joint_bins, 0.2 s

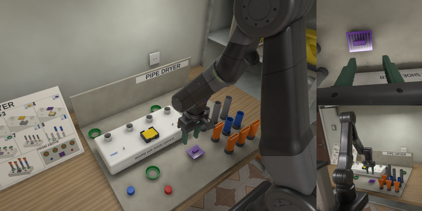R joints -8 34 109 1 37 7, 442 -11 107, 0 1 -100, 0 100 1, 48. Torso joints 506. Base. Camera 44 415 743, 64 -43 -63, -56 -83 0

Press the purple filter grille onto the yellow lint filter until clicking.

135 134 138 127 111 122 111 128 128 128 128
